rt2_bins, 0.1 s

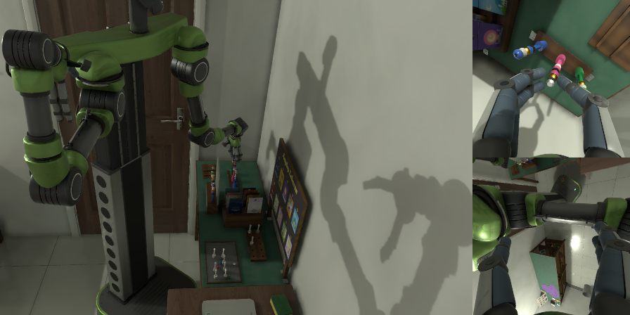R 188 -402 1703, -23 36 -90, 56 -71 -42, 126, tips 0 -75 146, 12 74 147, -12 74 147. L 86 658 890, 23 -9 -97, -89 37 -25, 17, tips 0 17 145, 12 -17 147, -12 -17 147. Base. Camera 1021 -940 2165, -42 71 -56, 83 55 9

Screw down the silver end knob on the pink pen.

0 128 128 128 128 128 128 0 128 128 128 128 128 128 128 128 128 128 127 128 128 128 170 220 128 128 128 128 128 128 128 128 128 128 128 128
